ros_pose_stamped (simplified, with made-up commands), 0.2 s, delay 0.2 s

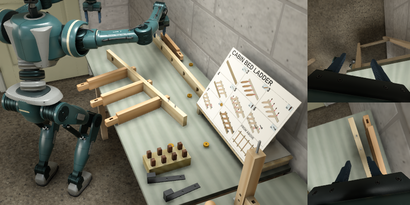R 531 -470 119, 33 12 -93, 57 -82 10, 48. L 587 13 114, -4 -1 -100, 22 -97 0, 75. Base. Camera -1176 -1064 964, 75 28 -60, 35 -94 0
right_pose: {position: {x: 0.5310, y: -0.4697, z: 0.1190}, orientation: {x: -0.936, y: -0.303, z: -0.181, w: 0.006}}
right_gripper: {position: 0.0480}
left_pose: {position: {x: 0.5867, y: 0.0135, z: 0.1137}, orientation: {x: 0.993, y: 0.112, z: -0.020, w: 0.003}}
left_gripper: {position: 0.0750}
base: {forward: 0.0000, left: 0.0000, turn_left: 0.000}

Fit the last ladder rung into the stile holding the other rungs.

right_pose: {position: {x: 0.5478, y: -0.5494, z: 0.1011}, orientation: {x: -0.924, y: -0.335, z: -0.185, w: 0.000}}
left_pose: {position: {x: 0.5868, y: 0.0135, z: 0.1133}, orientation: {x: 0.993, y: 0.112, z: -0.021, w: 0.002}}
